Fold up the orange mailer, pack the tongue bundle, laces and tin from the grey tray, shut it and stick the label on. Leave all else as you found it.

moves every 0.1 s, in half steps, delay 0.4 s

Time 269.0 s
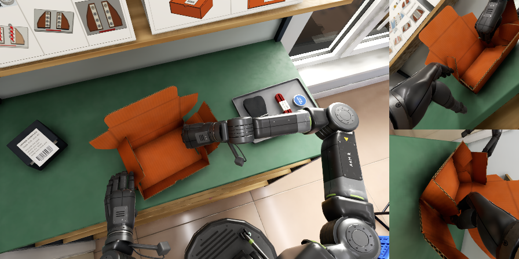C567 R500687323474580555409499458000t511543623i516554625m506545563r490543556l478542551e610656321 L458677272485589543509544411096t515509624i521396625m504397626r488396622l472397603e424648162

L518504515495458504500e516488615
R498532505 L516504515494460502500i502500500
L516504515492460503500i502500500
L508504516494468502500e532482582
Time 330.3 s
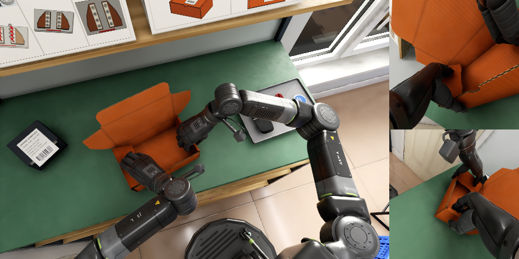C567 R504685312496600499412496453015t514531624i521564626m504559623r487561622l472566609e599660322 L463684290459591505559530425096t516508624i521397625m504397626r488396622l472397603e436644218

Ri500495500r501499500 Lr499504501
Rt500504500i499500500r501500499l501495500
Rm500501500
Rt500504500l500496500 Lm500504501r500504501
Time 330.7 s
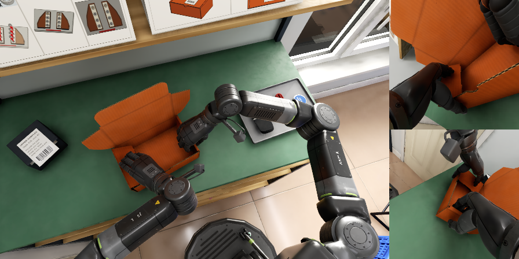C567 R504686312497600498412496453014t514531624i521561625m504560625r487560622l472565609e599660322 L463684290459591505559530426096t515510623i521397625m504397625r487395622l472397603e436645218

Rt500501500i500498499m500499500l501500500 Lt500499500
Rt501508497i500494498m500497499r500498499l500499500 Lr500505501
Rt502515494i500490497m500496499l501498500
Rt502518492i499489496m500495498r500497499l500498500 Lm500504502
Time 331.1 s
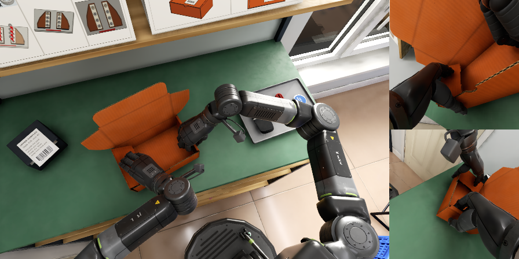C567 R504686312497600498412496453009t515536624i521559626m504561625r488560622l472560609e599660322 L463684290459591504560530426096t515511623i521397625m504397625r487395621l472397603e436645218

Rt502517493l500497499
Ri499489496 Lm499503502r501505502
Rt502516494
hold
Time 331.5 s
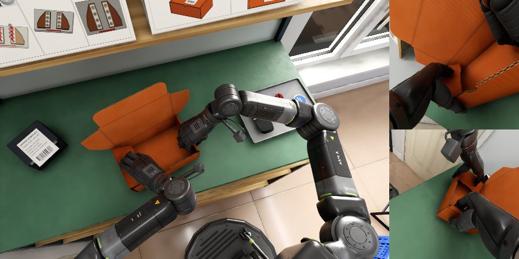C567 R504686312497600498412496453005t515538624i521558625m504560625r487559622l472560609e599660322 L462684290459591504560530426096t515510624i521397625m504397625r487395621l472397603e436645218

Lm499503501r501506502
Lm499502501
hold
R498502501498502501500t502520492i500488496r501497499
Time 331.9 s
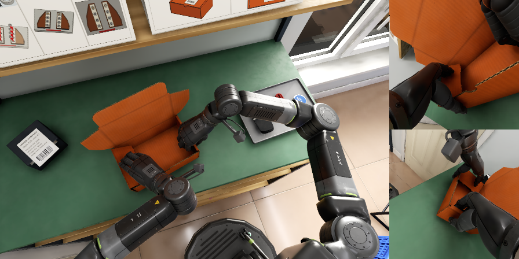C567 R504686312497600498412496452004t515538623i520557625m504559624r487559621l472559609e598660322 L463684290460591504560530426096t515510623i521397625m504397625r487395621l472397603e436645218

R493510505496502508500t503521491i500487495m500496498
R491516512491502516500t503522491 Lr501507502
R493518515487500524500i499487495
R495516517487500528500t502522491 Lm500503501r500509502
R499518515485502529500m501496499
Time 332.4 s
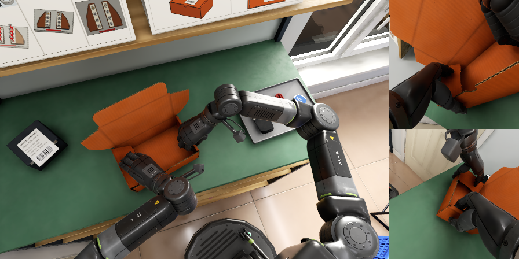C567 R504686312496600498412495453004t515539623i521557625m504559624r488559621l472559609e598660322 L463685290460591504560530426096t515510623i521397625m504397626r488394621l472397603e436645218

R500520513483504529500 Lr499510502
R502520512484504527500 Lm500503500r498511503
R501522510485504524500t502522491m500495498l500494499
R501524510485506524500l500494499 Lr498512503
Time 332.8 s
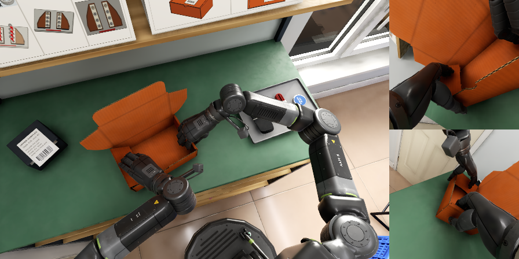C567 R502688314479597489415476453004t515539623i522557625m504559624r488560622l472562610e603666321 L462685290460592504560529425096t515510623i521397625m504396626r489393621l472397603e436645218

R501526510487506522500 Lr497513503
R500526511491508516500i498485495l500494499 Lm500502500r497514503
Rl500494499
Lr497515503
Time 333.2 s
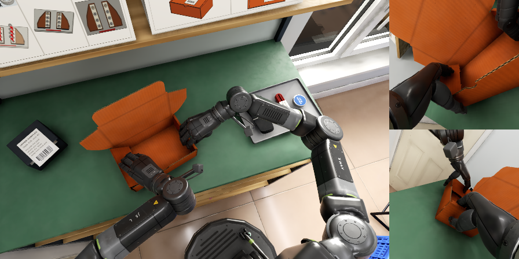C567 R502688314463590479422457455004t516539623i522558625m504559625r488561622l472568610e608673318 L462685290461592503560528425096t515510623i521397625m504397626r489393621l472397603e436645218

Rl500495499 Lr497516503
Lm500501500
Ri499483494l500496500 L492518496r496517503
L492522494m499500500
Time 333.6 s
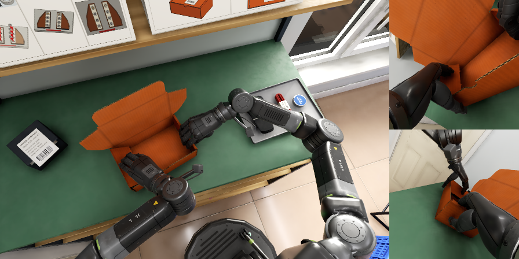C567 R502689315458588477424452456006t515538623i521560626m504559625r488561622l472571610e610676317 L462685289461592504559528425096t515510623i521397625m504397626r489393621l472397603e436645218

Rl500497500 L492526494m500499500r496518503
R499524509492504507500 L492526494m500498500r497519503
Rr500495498l501497500 L492526494
L490526495r498521504
